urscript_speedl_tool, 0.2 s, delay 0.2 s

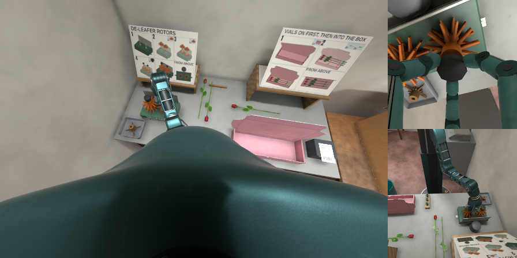R -188 677 475, 0 100 0, 50 0 -87, 35, tips 0 -26 152, 22 13 152, -23 13 152. Base. Camera 863, 0 93 38, 100 0 0

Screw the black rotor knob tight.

speedl(in_tool([-0.001, -0.001, 0.002, 0.00, 0.01, -1.04]), a=5)
rq_move(187)
set_thumb([0.000, -0.010, -0.003])
set_index([0.005, 0.008, -0.002])
set_middle([-0.004, 0.007, -0.002])
set_base([0.000, 0.000, 0.00])
